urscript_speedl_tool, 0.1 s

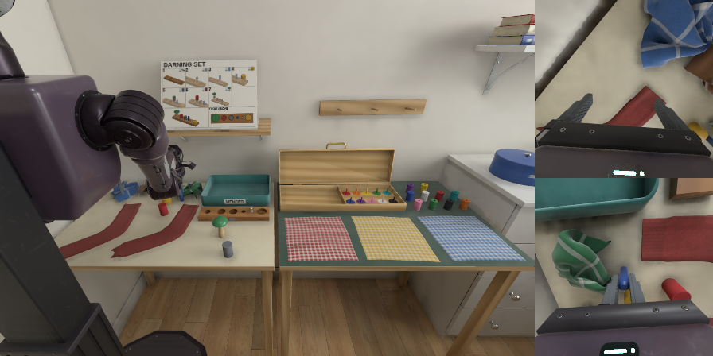R -440 627 1022, 0 100 0, -2 0 -100, 17. L -747 599 948, 0 100 0, 75 0 66, 110. Base. Camera 1482, -1 48 88, 100 2 0

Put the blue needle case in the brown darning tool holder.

speedl(in_tool([0.027, 0.074, -0.079, 0.00, 0.00, 0.00]), a=5) # right
rq_move(227) # right
speedl(in_tool([0.000, 0.000, 0.000, 0.00, 0.00, 0.00]), a=5) # left
rq_move(0) # left
set_base([0.000, 0.000, 0.00])
